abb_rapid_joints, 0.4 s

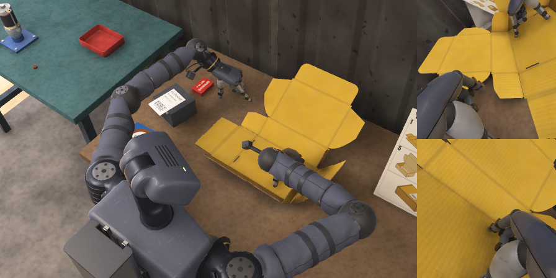R joints 86 26 -99 107 45 -78 91, 540 -33 14, 2 1 -100, 100 -1 2, 67, tips 13 -11 123, 15 98 126, 6 44 73, -10 40 65, -21 40 59. L joints 84 41 -83 50 129 -73 -73, 660 265 84, 5 -17 -98, -26 95 -18, 68, tips 15 10 124, 16 -104 124, 7 -43 74, -9 -40 66, -21 -39 59. Torso joints 561. Base. Camera -282 -552 1370, 44 46 -77, 64 -77 -9
T_ROB_R: MoveAbsJ [86.2,25.8,-99.1,107.5,44.9,-77.9,90.7], vmax, fine, tool0;
T_ROB_R: g_MoveTo 66.5;
T_ROB_R: Set_thumb [12.7,-10.8,123.3];
T_ROB_R: Set_index [14.5,97.6,126.0];
T_ROB_R: Set_middle [6.5,44.0,72.9];
T_ROB_R: Set_ring [-9.6,40.2,65.3];
T_ROB_R: Set_little [-21.1,39.6,59.1];
T_ROB_L: MoveAbsJ [84.4,41.2,-82.5,50.1,128.8,-72.6,-72.9], vmax, fine, tool0;
T_ROB_L: g_MoveTo 68.4;
T_ROB_L: Set_thumb [15.2,9.8,123.8];
T_ROB_L: Set_index [15.6,-104.0,124.4];
T_ROB_L: Set_middle [6.5,-43.3,74.4];
T_ROB_L: Set_ring [-9.5,-39.8,66.0];
T_ROB_L: Set_little [-21.2,-38.8,59.5];
Set_torso [560.5];
Set_base [0.0,0.0,0.0];

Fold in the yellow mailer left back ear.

T_ROB_R: MoveAbsJ [84.5,25.7,-101.0,107.7,41.5,-77.3,92.3], vmax, fine, tool0;
T_ROB_R: g_MoveTo 44.9;
T_ROB_R: Set_thumb [15.0,15.7,127.4];
T_ROB_R: Set_index [15.8,75.3,128.4];
T_ROB_R: Set_middle [6.5,44.0,68.7];
T_ROB_R: Set_ring [-9.6,40.0,61.3];
T_ROB_R: Set_little [-20.0,39.5,54.9];
T_ROB_L: MoveAbsJ [84.4,40.7,-82.5,49.5,128.7,-72.9,-72.9], vmax, fine, tool0;
T_ROB_L: g_MoveTo 68.1;
T_ROB_L: Set_thumb [15.4,9.0,124.0];
T_ROB_L: Set_index [15.6,-104.0,124.5];
T_ROB_L: Set_middle [6.5,-43.3,74.5];
T_ROB_L: Set_little [-21.0,-38.8,59.6];
Set_torso [559.2];
Set_base [-0.1,0.0,0.0];
